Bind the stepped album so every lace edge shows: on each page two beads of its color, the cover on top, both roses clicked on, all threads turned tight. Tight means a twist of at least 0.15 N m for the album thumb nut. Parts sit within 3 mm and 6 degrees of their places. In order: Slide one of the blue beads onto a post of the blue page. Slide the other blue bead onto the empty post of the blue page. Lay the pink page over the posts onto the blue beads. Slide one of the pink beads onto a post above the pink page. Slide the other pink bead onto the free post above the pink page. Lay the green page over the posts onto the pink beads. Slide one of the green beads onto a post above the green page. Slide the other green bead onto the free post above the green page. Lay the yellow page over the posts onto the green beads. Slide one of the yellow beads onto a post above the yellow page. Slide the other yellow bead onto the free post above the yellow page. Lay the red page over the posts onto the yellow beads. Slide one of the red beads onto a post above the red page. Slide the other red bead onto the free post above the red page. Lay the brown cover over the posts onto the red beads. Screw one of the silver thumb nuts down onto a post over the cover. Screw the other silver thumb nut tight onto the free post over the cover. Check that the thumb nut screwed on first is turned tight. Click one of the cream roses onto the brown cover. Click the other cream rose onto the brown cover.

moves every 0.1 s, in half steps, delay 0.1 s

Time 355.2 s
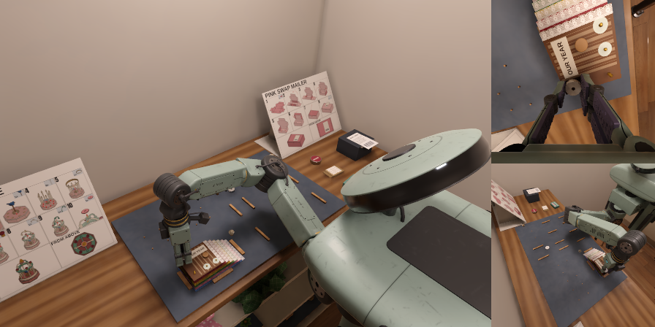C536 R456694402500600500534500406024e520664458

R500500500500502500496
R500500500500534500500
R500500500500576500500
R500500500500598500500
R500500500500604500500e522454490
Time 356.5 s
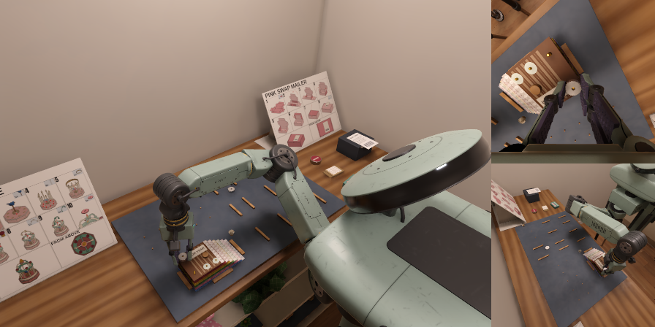C536 R456694402501600500401501511024e527651455

R499500499500604503500e503498500
R499500499500602500500e499504501
R499500499500604500500e496506502
R500500500500602500500e499504501
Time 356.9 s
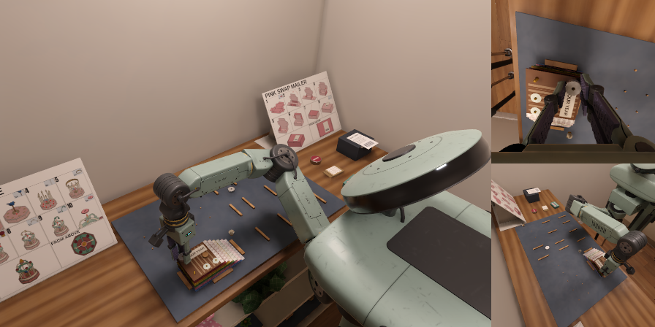C536 R456694402500600500430500571024e527651455

R500500500500604500500e503498500
R499500499500604500500e503496500
R499500499500604500500e499504501
R497500500500604500500e497502500
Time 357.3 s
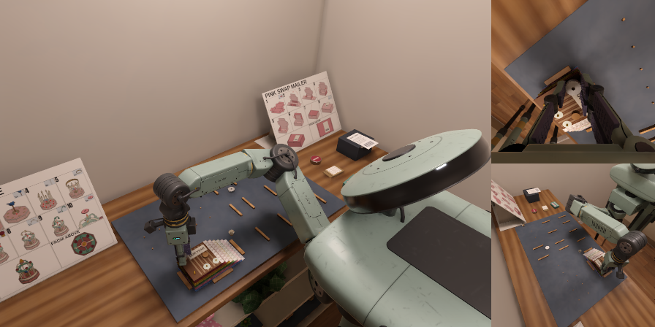C536 R456694402500600500500500600024e527651455

R499500501500604500500e497506503
R500500500501604501500e504494498
R500500500501604501500e501498499
R500500500500604500500e500500500
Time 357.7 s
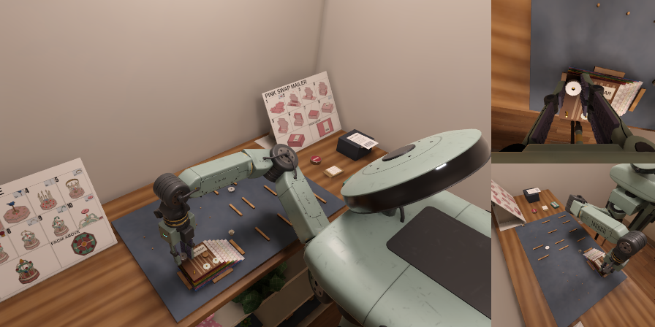C536 R456694402500600500570500571024e527651455

R500500500500604500500e499502501
R500500500500604500500e497506503
R500500500500604500500e501498499
R500500500500602500500
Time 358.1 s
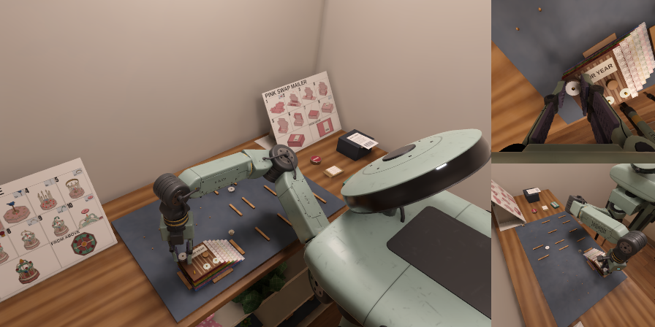C536 R456694402500600500600500492024e527651455

R500500500500570500500
R500500500500528500500
hold
hold
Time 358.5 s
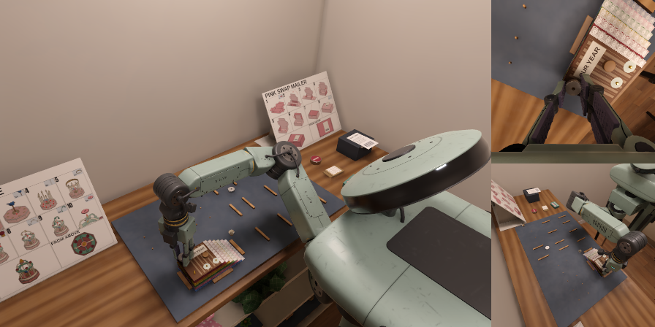C536 R456694402500600500592500461024e528647454

R500500500500500500510
R500500500500500500508
hold
hold
